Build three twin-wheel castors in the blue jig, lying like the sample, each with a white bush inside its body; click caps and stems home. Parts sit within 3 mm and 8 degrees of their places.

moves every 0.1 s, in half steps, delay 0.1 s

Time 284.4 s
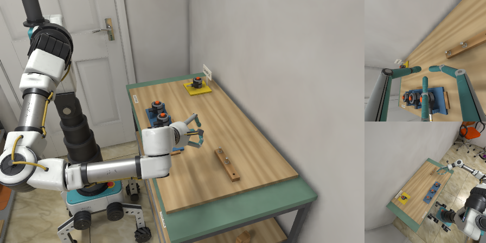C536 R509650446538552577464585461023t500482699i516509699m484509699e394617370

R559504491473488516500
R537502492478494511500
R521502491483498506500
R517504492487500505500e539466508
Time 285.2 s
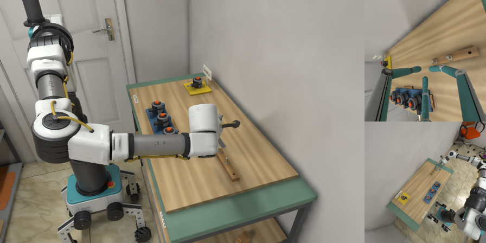C536 R524654442520574564457565438023t500482699i516509699m484509699e424591370

R527510500475496510500
R537520502464496514500
R542528505452494517500
R542532505444494516500
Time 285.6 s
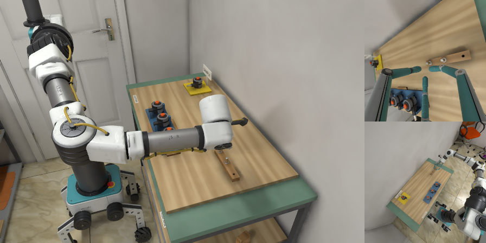C536 R528657440513583554456554428023t500482699i516509699m484509699e433599376

R534534507440496515500
R525538509437498512500
R516540509441498509500
R510542508452498505500
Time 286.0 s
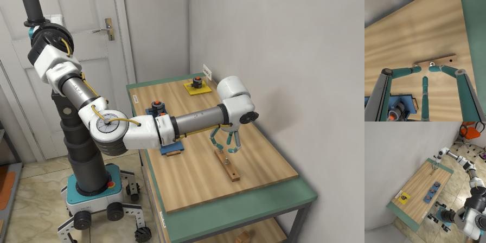C536 R535665439503597524454522414023t500482699i516509699m484509699e449604390

R503532505466500503500
R498518502
hold
hold
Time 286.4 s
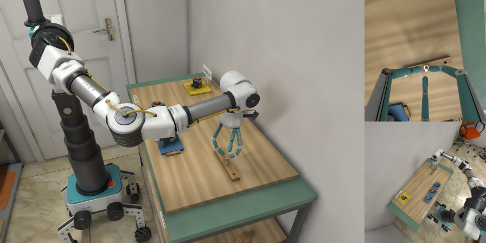C536 R536672439500600500454500411023t500482699i516509699m484509699e456605398

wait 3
R496496501
hold
R496496501
R496496501
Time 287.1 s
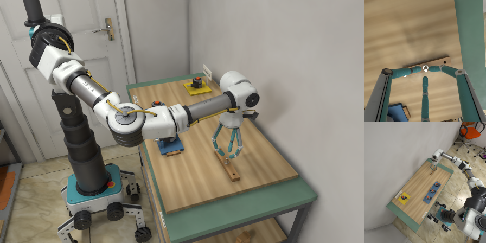C536 R536672439500600500454500411023t500482699i516509699m484509699e456605398

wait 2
R496508501
R496520501
R494528499
R494530499
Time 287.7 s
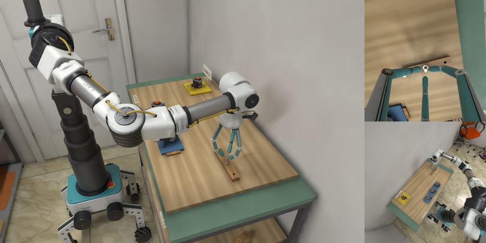C536 R536674438500600500454500411023t500482699i516509699m484509699e456605397

R496530499
R496528501
R496518501
hold
